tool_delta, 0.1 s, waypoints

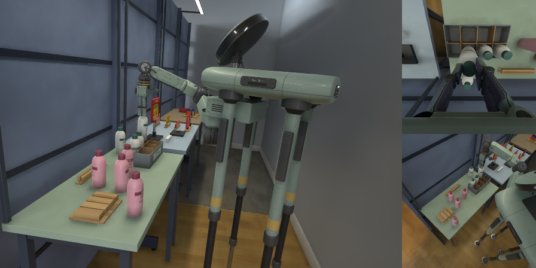R -305 250 1339, 0 100 0, -10 0 -99, 28. Base. Camera 517, 2 25 97, 100 -9 0

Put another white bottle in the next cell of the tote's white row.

R505501526500500500495 B500500500
